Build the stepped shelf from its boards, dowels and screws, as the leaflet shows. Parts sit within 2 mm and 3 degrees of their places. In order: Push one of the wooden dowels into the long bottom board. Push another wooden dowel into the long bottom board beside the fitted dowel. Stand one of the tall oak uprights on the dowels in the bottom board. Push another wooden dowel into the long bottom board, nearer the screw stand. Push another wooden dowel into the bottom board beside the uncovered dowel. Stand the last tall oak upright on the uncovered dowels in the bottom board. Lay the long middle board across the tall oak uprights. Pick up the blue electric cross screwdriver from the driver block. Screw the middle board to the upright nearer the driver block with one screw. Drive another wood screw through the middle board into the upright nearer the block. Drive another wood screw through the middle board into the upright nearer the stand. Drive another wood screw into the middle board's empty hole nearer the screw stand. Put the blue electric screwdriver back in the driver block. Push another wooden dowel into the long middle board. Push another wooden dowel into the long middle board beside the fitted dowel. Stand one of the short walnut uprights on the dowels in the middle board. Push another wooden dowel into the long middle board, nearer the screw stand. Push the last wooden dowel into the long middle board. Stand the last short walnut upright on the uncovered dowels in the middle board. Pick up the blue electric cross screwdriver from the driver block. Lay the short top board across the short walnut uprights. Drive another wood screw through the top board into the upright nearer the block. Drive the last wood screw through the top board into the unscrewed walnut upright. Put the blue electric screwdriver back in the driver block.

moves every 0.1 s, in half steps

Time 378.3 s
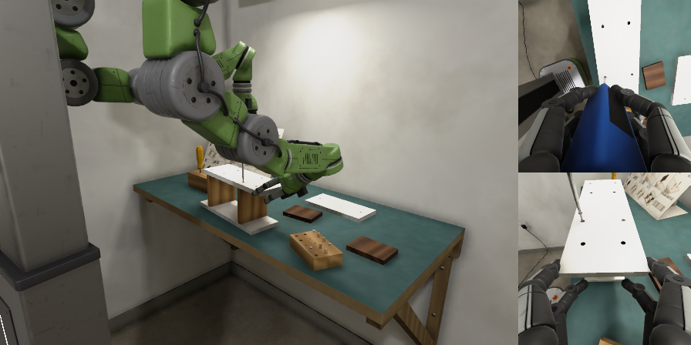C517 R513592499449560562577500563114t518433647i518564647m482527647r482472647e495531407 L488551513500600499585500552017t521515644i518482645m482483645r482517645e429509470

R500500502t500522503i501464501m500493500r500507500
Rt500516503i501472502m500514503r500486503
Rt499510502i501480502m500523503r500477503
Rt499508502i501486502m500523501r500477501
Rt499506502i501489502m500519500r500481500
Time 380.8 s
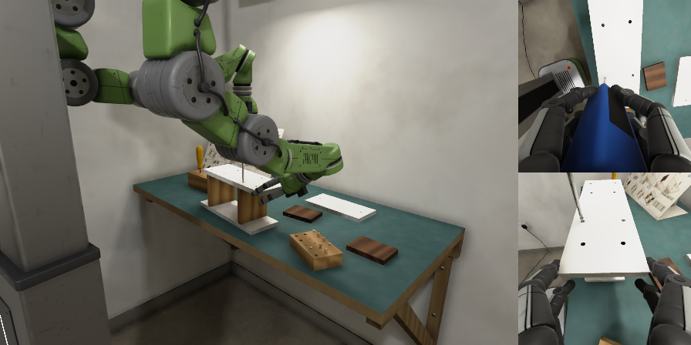C517 R514592499449560562577500564116t518432647i518564646m482553648r482446648e495531407 L488554513500600499585500553017t521515644i518481645m482483645r482517645e429510470

Rt500529504i501455500m500463498r500537498 L494534499
Rt500529503i501454499m500468497r500532497
Rt500522503i501465501m500489499r500511499 L494534499
Rt500514503i501476503m500513502r500487502
Rt499509502i501482503m500523503r500477503 L494534501
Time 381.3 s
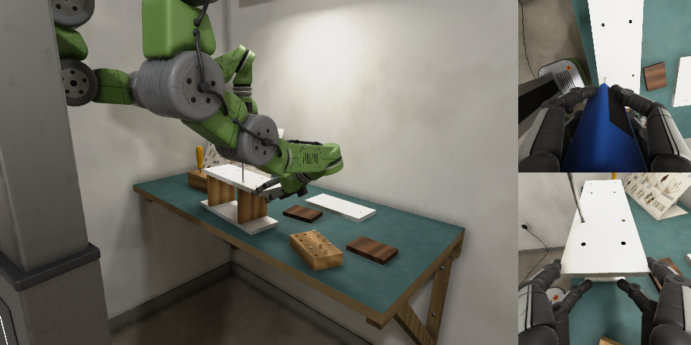C517 R513592499449560562577500563116t519432647i518564647m482531648r482469649e495531407 L488554513500600499585500553017t521515644i518481645m482483645r482517645e429511470

Rt499507502i501487502m500523501r500477501
Rt499505502i501490502m500518500r500483500 L494534499
Rt500503501i501492502m500513499r500487499 L494534499
Rt500503501i501494501m500509499r500490498
Rt500503501i501495501m500507499 L494534499
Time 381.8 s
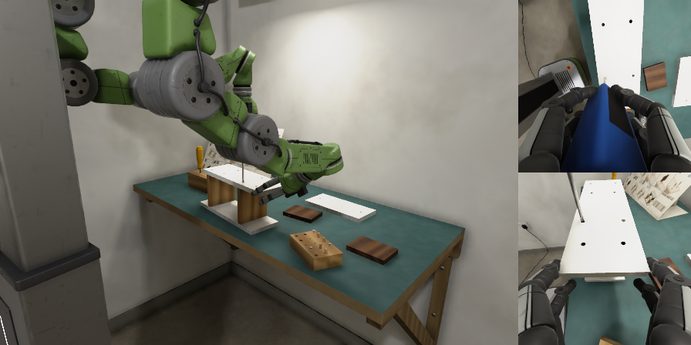C517 R514592499449560562577500564118t518431647i518565647m482555648r482445648e495531407 L488554513500600499585500553017t521515644i518481645m482483645r482517645e429511470

Rt500506502i501489502m500499500r500501500 L494536499
Rt500511503i501480503m500489501r500511501
Rt500521503i501466502m500474500r500526500
Rt500533502i501449497m500460495r500540495 L494536501
Rt500531503i501451498m500469496r500531496
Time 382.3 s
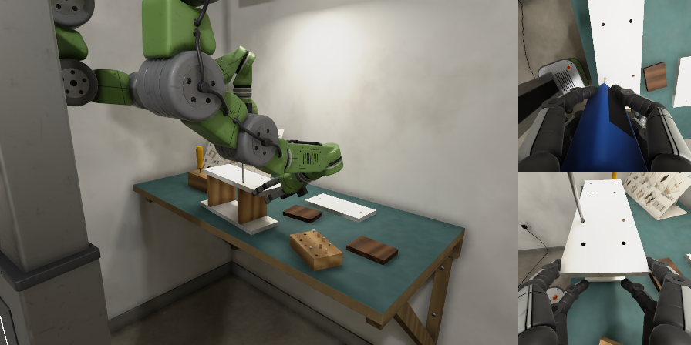C517 R513592499449560562577500563114t519434647i518564647m482526647r482474647e495531407 L488555513500600499585500553017t521515644i518481645m482483645r482517645e429511470

Rt500523503i501461501m500492499r500508500
Rt499514502i501473502m500517503r500483503 L494536499
Rt499509502i501481502m500527503r500473503
Rt499507502i501486502m500525501r500475501 L494536501
Rt499505502i502489502m500519500r500481500 L494536501
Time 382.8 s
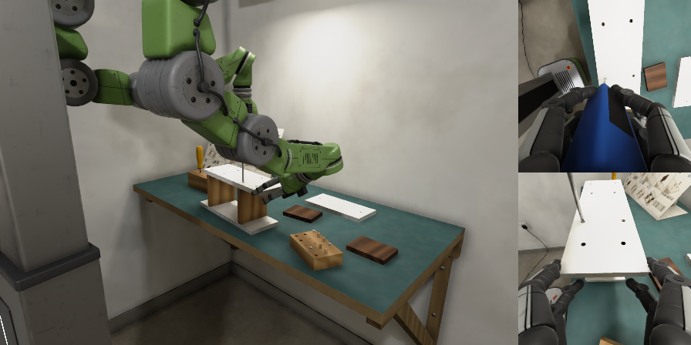C517 R513592499449560562577500563117t518432646i518564647m482544649r482455649e495531407 L488555513500600499585500553017t521515644i518481645m482483645r482517645e429511470

Rt499504501i502492501m500513499r500487499
Rt500503501i502494501m500510499r500490499 L494536499
Rt500502501i502495501m500507499r500493499
Ri501496501m500506499r500494499 L494536499
Rt500504501i501491502m500501500r500499500 L494536501
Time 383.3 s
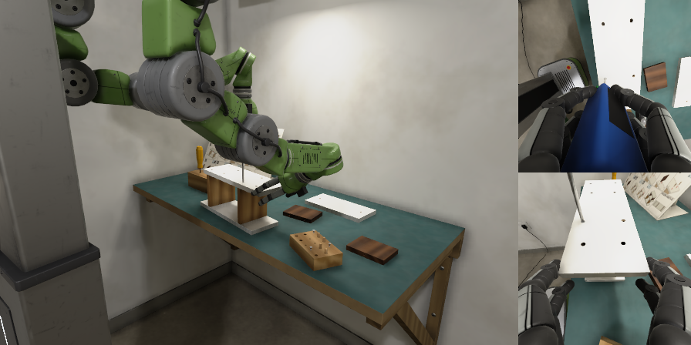C517 R513592499449560562577500563118t518431647i518565646m482558648r482442648e495531407 L489555513500600499585500553017t522515644i518481645m482484645r482517645e429511470

Rt500511503i501481503m500489501r500511501
Rt500522503i501464501m500471500r500529500 L492536501
Rt500535502i501445496m500454494r500546494
Rt500536502i501444495m500461493r500539493 L494538501
Rt500527503i501455499m500486498r500514498
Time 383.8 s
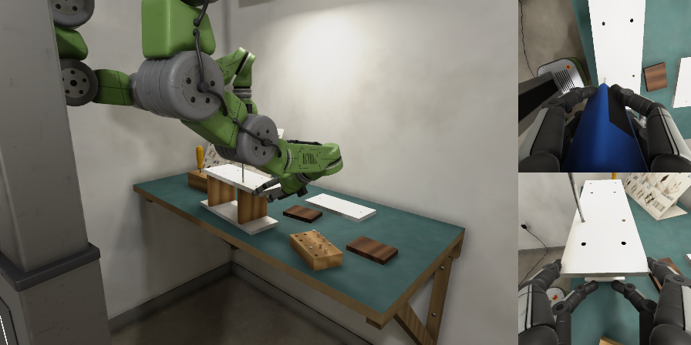C517 R513592499449560562577500563114t519434647i518564647m482514644r482486644e495531407 L489555513501600499584500554017t522515644i518481645m482484645r482517645e429512470

Rt500518503i501467502m500515504r500485504
Rt499511503i502478503m500530506r500470506
Rt499507502i502484502m500530503r500470503
Rt499505501i502488502m500523500r500477500
Rt499504501i502491502m500515499r500485499
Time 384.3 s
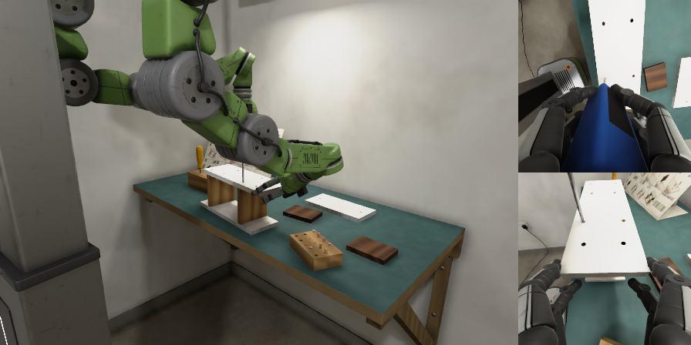C517 R513592499449560561577500564117t518431647i518565647m482547649r482452649e496530408 L489555513500600499584500554017t522515644i518481645m482484645r482517645e429511470

Rt499502501i502493501m500512499r500488499 L492536499
R500502502i502495501m500509499r500491499 L494530499
Rt500502501i502496501m500507499r500493499 L494522499
R498500500t500504501i502491502m500500499r500500499 L496512499
Rt500503501i501494501m500498500r500502500 L496506499
